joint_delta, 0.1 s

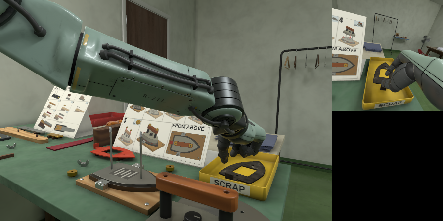R joints 40 35 40 54 -34 -36, 735 -363 923, 44 26 -86, 81 -53 25, 5, tips 20 38 149, 21 74 150, 8 52 89, -13 48 80. Torso joints 802. Base. Camera 165 -450 1108, 89 44 -12, 44 -90 0

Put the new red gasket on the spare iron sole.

R499515451543519450499t500500500i500501499m500500500r500500500 T525 B500500500
